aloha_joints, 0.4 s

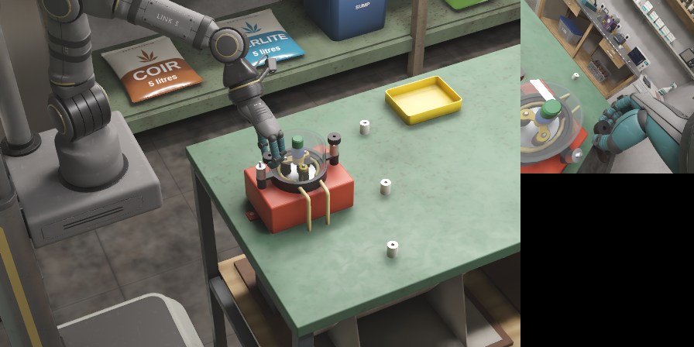R joints 74 -2 33 110 -32 48 61, 331 -322 166, 0 0 -100, 9 -100 0, 19, tips 13 21 104, 20 53 105, 6 53 105. Torso joints 498. Base. Camera -146 -1448 1173, 28 70 -65, 91 -41 -5
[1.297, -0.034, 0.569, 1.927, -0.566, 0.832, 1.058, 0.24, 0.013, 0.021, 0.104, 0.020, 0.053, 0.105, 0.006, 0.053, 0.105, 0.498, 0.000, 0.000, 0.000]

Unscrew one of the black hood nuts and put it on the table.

[1.302, 0.367, 0.525, 1.693, -0.863, 0.778, 1.207, 0.05, 0.014, 0.027, 0.103, 0.020, 0.052, 0.105, 0.005, 0.050, 0.104, 0.498, 0.000, 0.000, 0.000]
